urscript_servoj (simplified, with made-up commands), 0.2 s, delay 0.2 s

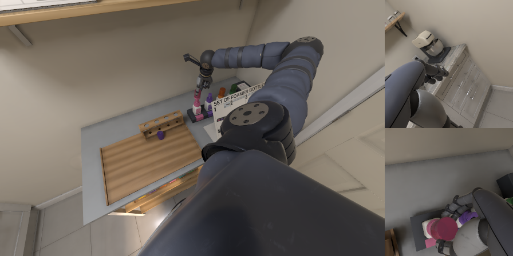R joints 53 96 -70 101 71 -62 90, 420 -565 213, 7 35 -93, 30 -90 -31, 33, tips 15 22 124, 24 69 126, 7 70 125, -10 43 56, -22 42 51. L joints 47 110 -46 141 44 -56 78, 429 419 391, 32 11 -94, -88 -32 -34, 96, tips 15 12 123, 21 -106 124, 4 -106 125, -13 -107 122, -28 -104 102. Torso joints 855. Base. Head -54 55. Camera 93 -59 705, 34 -46 -82, -81 -59 0
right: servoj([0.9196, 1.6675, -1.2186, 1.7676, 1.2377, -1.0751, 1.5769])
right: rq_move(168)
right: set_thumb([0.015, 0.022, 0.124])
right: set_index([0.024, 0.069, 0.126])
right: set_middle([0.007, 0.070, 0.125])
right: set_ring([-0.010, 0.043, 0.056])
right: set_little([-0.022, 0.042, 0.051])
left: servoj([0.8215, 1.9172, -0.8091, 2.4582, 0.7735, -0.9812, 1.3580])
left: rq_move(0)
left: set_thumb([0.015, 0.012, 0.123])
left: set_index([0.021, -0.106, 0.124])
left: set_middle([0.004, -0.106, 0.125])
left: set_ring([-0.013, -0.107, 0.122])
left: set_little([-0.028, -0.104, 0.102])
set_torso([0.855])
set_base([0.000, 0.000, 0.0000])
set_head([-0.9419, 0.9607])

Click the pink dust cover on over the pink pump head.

right: servoj([0.9023, 1.6748, -1.2378, 1.7889, 1.2059, -1.0334, 1.6144])
right: rq_move(207)
right: set_thumb([0.017, 0.043, 0.119])
right: set_index([0.022, 0.057, 0.122])
right: set_middle([0.006, 0.060, 0.121])
right: set_little([-0.021, 0.041, 0.051])
left: servoj([0.8212, 1.9157, -0.8079, 2.4583, 0.7736, -0.9830, 1.3577])
set_base([0.000, 0.000, 0.0005])
set_head([-0.9408, 0.9606])
